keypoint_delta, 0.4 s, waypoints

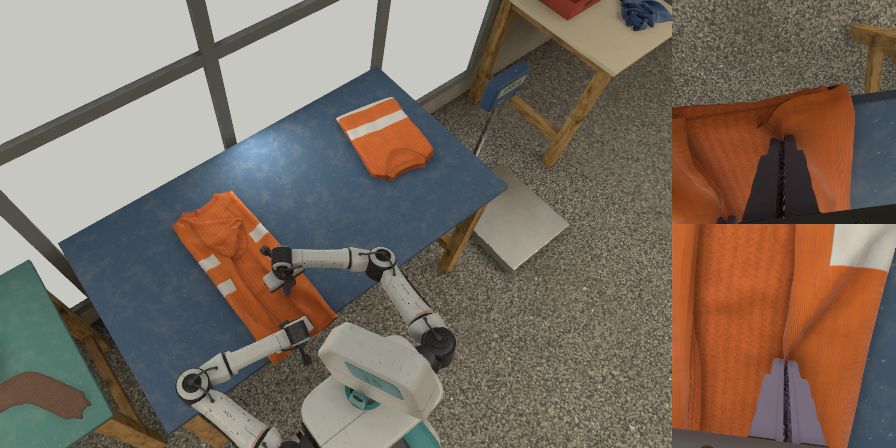R -123 1658 669, 0 100 0, 79 0 61, 3. L -120 1652 507, -19 95 24, -79 0 -62, 3. Base. Camera 1684, 2 87 49, 100 -3 0

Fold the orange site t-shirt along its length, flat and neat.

R497505499503501503495501498 L500507502503500503496500497
